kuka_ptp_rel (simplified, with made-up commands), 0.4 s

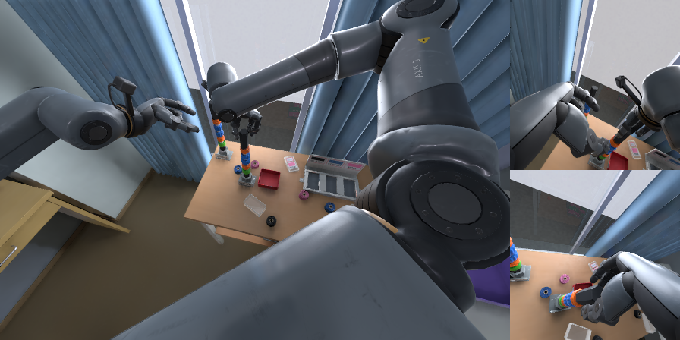R joints 93 68 -98 120 81 -89 148, 533 -205 330, -5 20 -98, 21 -95 -21, 42, tips 17 17 124, 26 76 125, 6 76 124, -13 40 66. L joints 62 62 -54 111 -102 41 -102, 522 -48 455, -12 -77 -63, -99 7 10, 33, tips 17 -12 124, 27 -80 125, 6 -44 75, -13 -40 67. Torso joints 783. Base. Head -27 56. Camera 113 -33 765, 50 -26 -83, -46 -89 0

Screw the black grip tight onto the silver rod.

R: PTP_REL {A1 -1.43, A2 4.92, A3 -0.86, A4 4.80, A5 -10.00, A6 7.85, A7 -21.55}
R: GRIP(41.9)
L: GRIP(33.6)
